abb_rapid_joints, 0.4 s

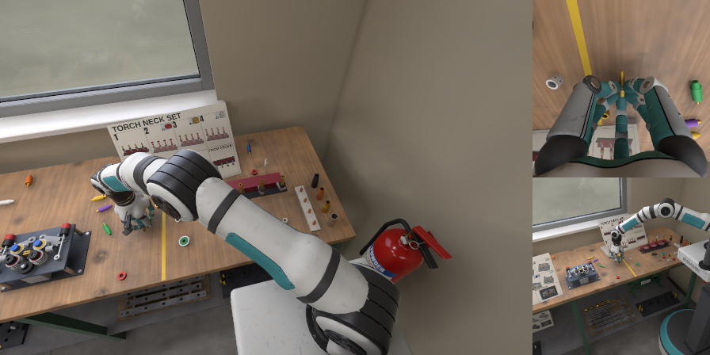R joints -47 64 63 0 53 11, 525 501 886, 0 0 -100, 81 59 0, 8, tips 0 -15 145, 16 -4 145, 8 9 147, -5 8 146, -10 -5 146. Torso joints 764. Base. Camera 16 174 1702, 59 -14 -80, -23 -97 0
MoveAbsJ [-47.1,63.9,63.0,0.0,52.9,11.0], vmax, fine, tool0;
g_MoveTo 8.3;
Set_thumb [0.0,-15.1,144.6];
Set_index [15.6,-4.4,145.4];
Set_middle [8.3,8.8,146.6];
Set_ring [-5.1,7.6,145.8];
Set_little [-9.9,-4.6,146.4];
Set_torso [763.9];
Set_base [0.0,0.0,0.0];

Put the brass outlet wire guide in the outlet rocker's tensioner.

MoveAbsJ [-45.8,50.5,78.7,-0.3,50.6,24.7], vmax, fine, tool0;
g_MoveTo 20.1;
Set_thumb [0.0,5.4,130.9];
Set_index [-16.4,3.6,121.4];
Set_middle [-15.5,-19.3,116.6];
Set_ring [14.3,-19.0,117.6];
Set_little [22.1,10.4,117.4];
Set_base [0.0,-0.1,0.0];
